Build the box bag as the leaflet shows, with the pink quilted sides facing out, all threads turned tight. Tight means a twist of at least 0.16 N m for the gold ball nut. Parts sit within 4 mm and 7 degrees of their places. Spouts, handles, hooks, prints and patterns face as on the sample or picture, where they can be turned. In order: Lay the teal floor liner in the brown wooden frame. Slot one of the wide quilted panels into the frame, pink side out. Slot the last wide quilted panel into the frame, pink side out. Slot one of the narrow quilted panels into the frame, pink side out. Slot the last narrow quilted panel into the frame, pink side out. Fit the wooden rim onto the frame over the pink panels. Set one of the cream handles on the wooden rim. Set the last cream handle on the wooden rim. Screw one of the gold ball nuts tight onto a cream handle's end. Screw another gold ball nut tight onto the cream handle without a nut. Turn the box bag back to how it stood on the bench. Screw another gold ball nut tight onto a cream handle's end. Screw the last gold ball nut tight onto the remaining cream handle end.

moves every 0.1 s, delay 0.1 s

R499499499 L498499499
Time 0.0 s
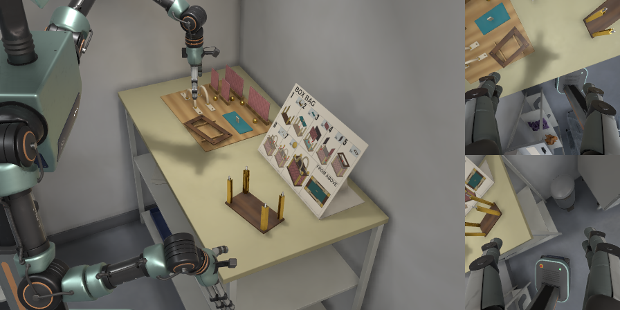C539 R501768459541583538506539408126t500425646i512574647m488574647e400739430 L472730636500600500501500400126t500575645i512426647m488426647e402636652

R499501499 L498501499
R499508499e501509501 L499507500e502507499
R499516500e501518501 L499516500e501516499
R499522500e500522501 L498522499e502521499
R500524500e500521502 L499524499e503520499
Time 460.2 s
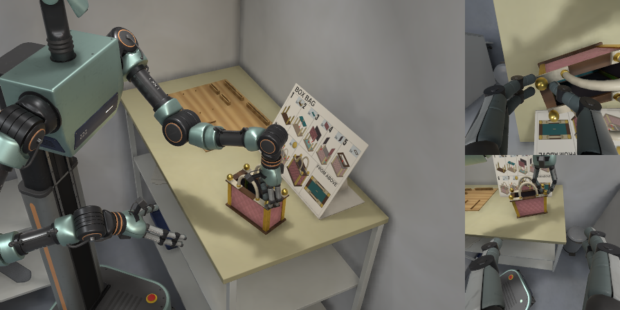C539 R459760498571550549556500417126t500425646i512574647m488574647e340743458 L533778543500600500462500592018t500518646i512483646m488482646e464736580

Lt500495500i500504500m500504500
Lt500499500m500504500
Li500504500m500504500
Li500499500m500505500
Lt500492497i500504498m500504498
Lt500480491i500512495m500512495
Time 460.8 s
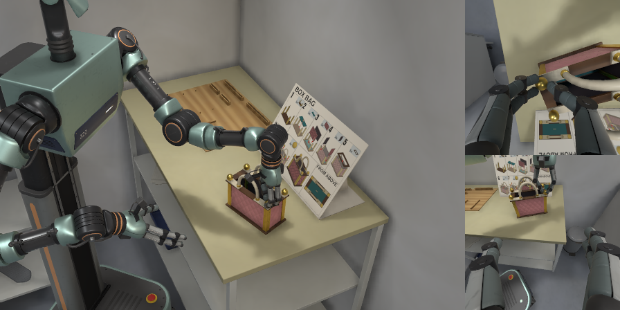C539 R459760498571550549556500417126t500425646i512574647m488574647e340743458 L533778542500600500462500592012t500516646i512486647m488487647e464736580

L499499502t500471484i500520491m500519490
Lt500477489i500516494m500515493
Lt500479489i500517493m500517492
Lt500479489i500518492
Lt500478488
L499502501t500477488i500519491m500518491
L499505501m500519491
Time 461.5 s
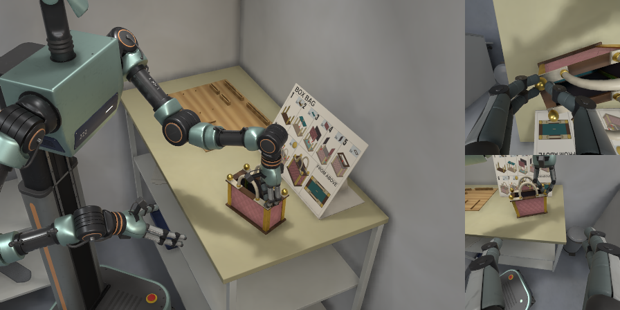C539 R459760498571550549556500417126t500425646i512574647m488574647e340743458 L533778543500600500462500592007t500512645i512487646m488488646e464736580

L499508501t500475486i500520490m500520490
L500510501500502500500t500472484i500523489m500522489
L500511501500514501500t500471483i500523488m500523488
L500510501501528501500t500471482i500523489
L500510501501534501500m500522489
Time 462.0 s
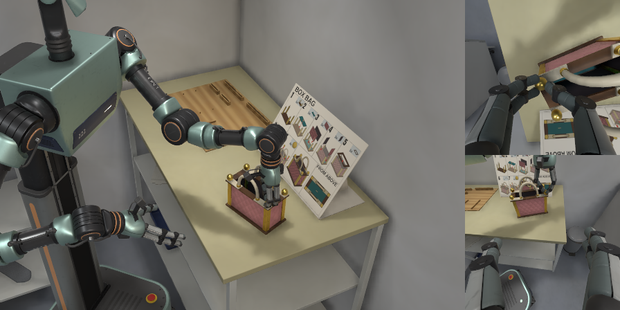C539 R459760498572550549556500417126t500425646i512574647m488574647e340743459 L533778543501600499480501598006t500511644i512487646m488489646e464736580

L499510501501534501500
L498510501501522501500
hold
L496510502501503502500
L496510502
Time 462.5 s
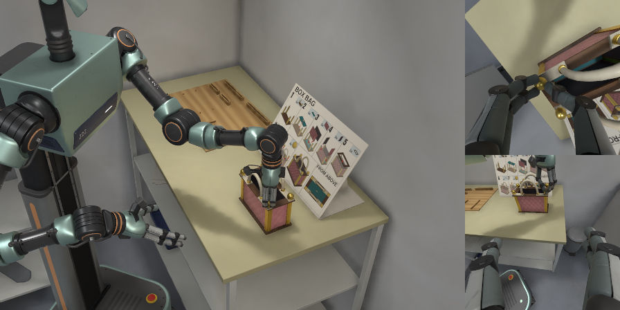C539 R459760498572550549556500417126t500425646i512574647m488574647e340743459 L534778542501600499512501599006t500511644i512487646m488488646e465736580

hold
hold
L496508502t500482491i500515494m500514494
L496506502t500497499i500503499m500503499
Lt500501500i500499500m500499500
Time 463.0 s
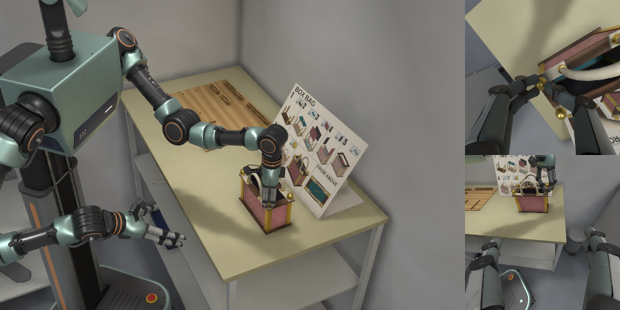C539 R459760498571550549556500417126t500425646i512574647m488574647e340743459 L534778542501600499512501599007t500512644i512487646m488488646e465736580

Lt500502500i500497500m500498500
Lt500503500i500496500m500496500
Lt500506500i500493500m500493500
Lt500509500i500492500m500490501
Lt500508501i500493501m500490502
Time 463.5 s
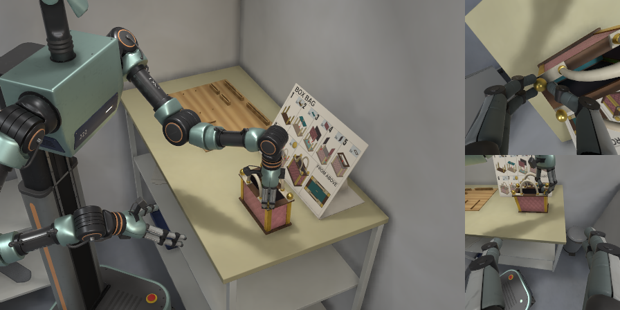C539 R459760498571550549556501417126t500425646i512574647m488574647e340743458 L533780542500600500513500599021t500519644i512480646m488482645e464736580

Lt500504501i500498501m500492502
Lt500503501m500498500
Lm500501500
Lt500502501
Lt500502501m500502500
hold
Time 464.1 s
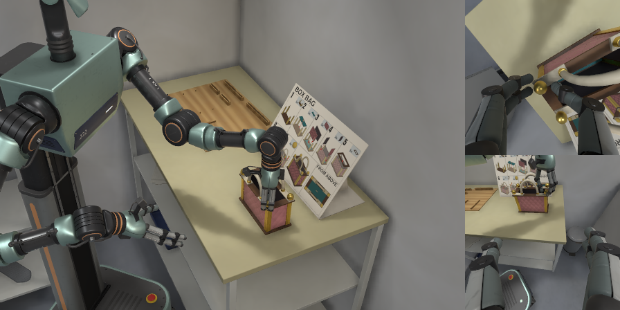C539 R459760498571550549556500417126t500425646i512574647m488574647e340743458 L533780543500600500513500599028t500523645i512478647m488477647e464736580

hold
Lt500499500
L499497501
L500493501
L500488501
L501482501
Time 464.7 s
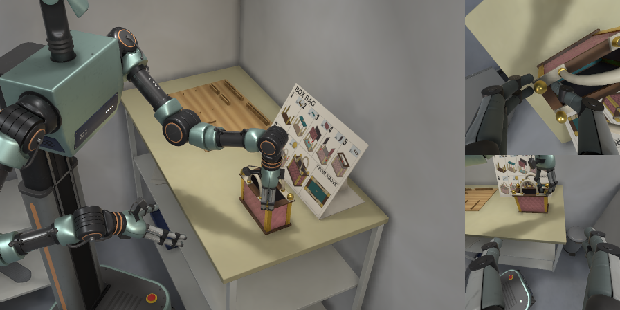C539 R459760498571550549556500417126t500425646i512574647m488574647e340743458 L533779543500600500513500599028t500523646i512478647m488478647e464736580

L501482500
L500486500
L499492501
hold
hold
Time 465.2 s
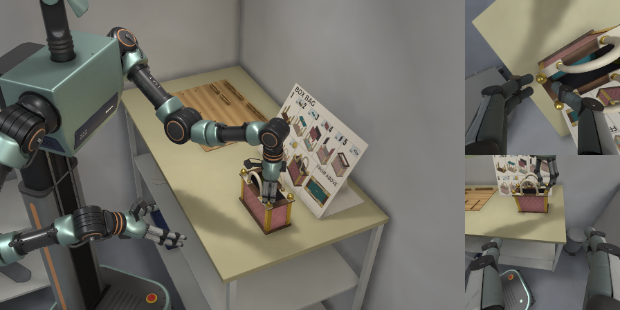C539 R459760498571550549556500417126t500425646i512574647m488574647e340743458 L534772542500600500513500599028t500523646i512478647m488478647e466734579

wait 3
L500500501
hold
hold
L499499502
hold
L499498502t500504500i500497500m500496500
L499494501t500511500i500489500m500489500
L499486501
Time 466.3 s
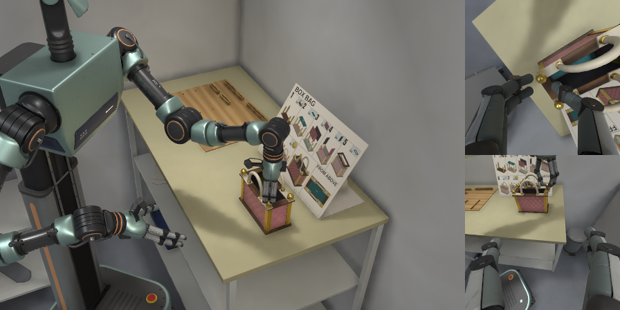C539 R459760498571550549556500417126t500425646i512574647m488574647e340743458 L534772542500600500513500599029t500524646i512477647m488477647e466733579

L499475501
L499472501
L499481501
hold
hold
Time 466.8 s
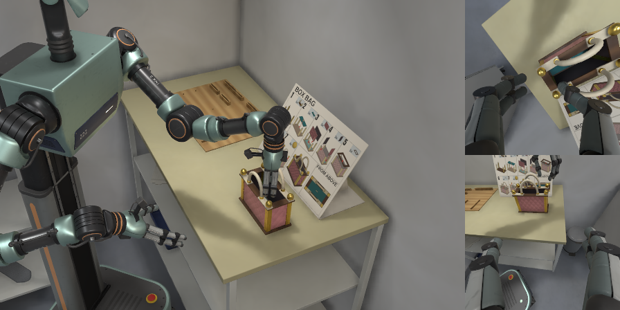C539 R459760498571550549556500417126t500425646i512574647m488574647e340743458 L534762542500600500513500599050t500534646i512467647m488467647e468730578

hold
L500496502496500498500t500505500i500495500m500495500
L500492502492500496500
L498487503487500495500
L497483504484500493500
L494483507483500492500
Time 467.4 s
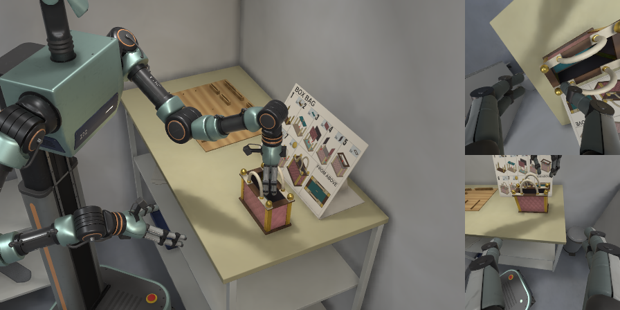C539 R459760498571550549556501417126t500425646i512574647m488574647e340743458 L534759542505599489513510599058t500538646i512463647m488463647e466734580

L491484508482500493500
L482486513482500493500
L473488519482500493500
L462491525483500493500
L455493529484500493500
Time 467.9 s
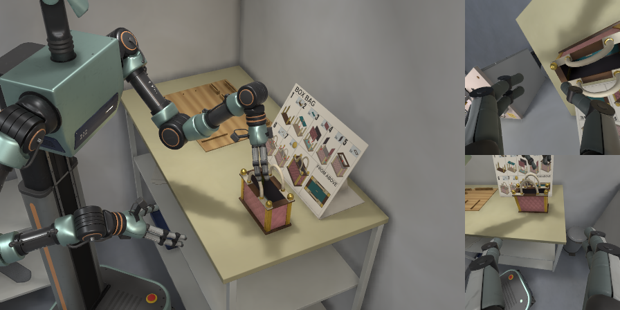C539 R459760498571550549556501417126t500425646i512574647m488574647e340743458 L527751547518589458517539590059t500538646i512462647m488462647e458749592

L454494529485500493500
L459494526486501494500
L469496519489501496500
L481498512493500498500
L491499505
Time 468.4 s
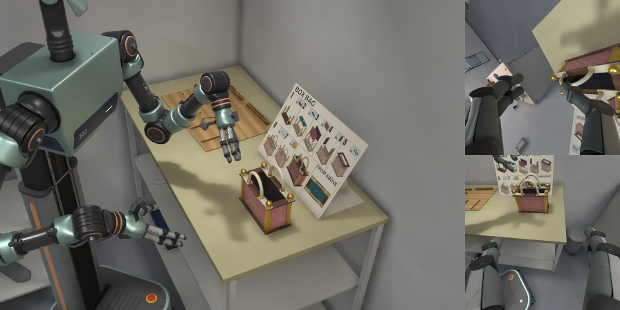C539 R459760498571550549556500417126t500425646i512574647m488574647e340743459 L505748559528573437523559578059t500539646i512462647m488462647e441763621

L497499501
hold
hold
hold
hold
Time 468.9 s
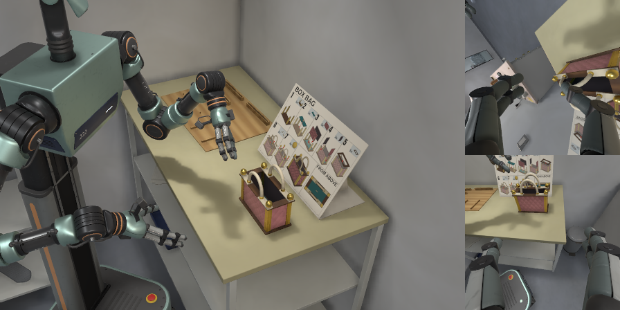C539 R459760498571550549556501417126t500425646i512574647m488574647e340743459 L503747560528571435523561576059t500539646i512462647m488462647e439764626

hold
hold
hold
hold
hold
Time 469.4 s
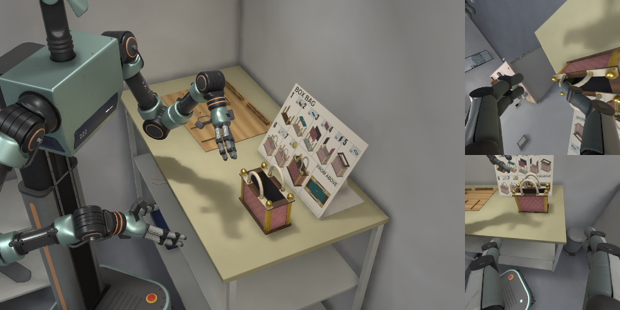C539 R459760498571550549556500417126t500425646i512574647m488574647e340743459 L503747560528571435523560576059t500539646i512462647m488462647e439764626

hold
hold
hold
hold
hold
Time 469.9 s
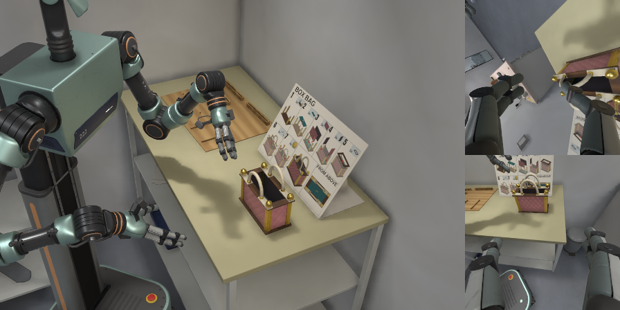C539 R459760498571550549556500417126t500425646i512574647m488574647e340743459 L503747561528571435523560576059t500539646i512462647m488462647e439764626

done
